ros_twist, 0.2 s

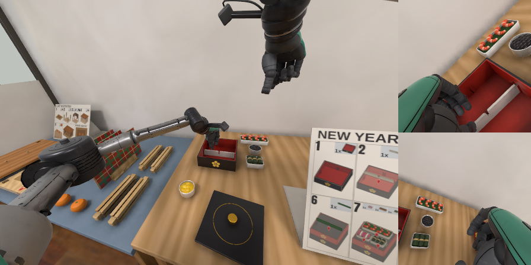R 581 8 340, 0 -2 -100, 96 -26 1, 26, tips 16 18 107, 16 75 107, 6 44 74, -10 40 66, -21 39 60. L 674 198 71, 9 -2 -100, -99 10 -9, 18, tips 15 -31 124, 21 -64 126, 4 -63 125, -12 -64 122, -27 -66 109. Base. Head 23 19. Camera 177 37 435, 79 37 -49, 38 -92 -8

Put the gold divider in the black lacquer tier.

right_twist: {linear: {x: 0.000, y: 0.000, z: 0.000}, angular: {x: 0.00, y: 0.00, z: 0.00}}
right_gripper: {position: 0.027}
right_thumb: {thumb_x: 0.000, thumb_y: 0.000, thumb_z: 0.000}
right_index: {index_x: 0.000, index_y: 0.000, index_z: 0.000}
right_middle: {middle_x: 0.000, middle_y: 0.000, middle_z: 0.000}
right_ring: {ring_x: 0.000, ring_y: 0.000, ring_z: 0.000}
right_little: {little_x: 0.000, little_y: 0.000, little_z: 0.000}
left_twist: {linear: {x: -0.003, y: -0.004, z: 0.085}, angular: {x: 0.00, y: 0.00, z: 0.00}}
left_gripper: {position: 0.018}
left_thumb: {thumb_x: 0.000, thumb_y: 0.000, thumb_z: 0.000}
left_index: {index_x: 0.000, index_y: 0.000, index_z: 0.000}
left_middle: {middle_x: 0.000, middle_y: 0.000, middle_z: 0.000}
left_ring: {ring_x: 0.000, ring_y: 0.000, ring_z: 0.000}
left_little: {little_x: 0.000, little_y: 0.000, little_z: 0.000}
cmd_vel: {linear: {x: 0.000, y: 0.000}, angular: {z: 0.00}}
head: {pan: 0.00, tilt: 0.00}
